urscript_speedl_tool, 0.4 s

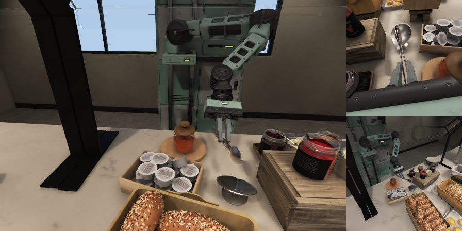R 154 292 466, -7 62 -78, -100 -8 2, 12. Camera 368, 0 42 91, 100 0 0

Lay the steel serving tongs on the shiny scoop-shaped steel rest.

speedl(in_tool([0.104, 0.005, 0.096, -0.30, 0.16, 0.23]), a=5)
rq_move(255)
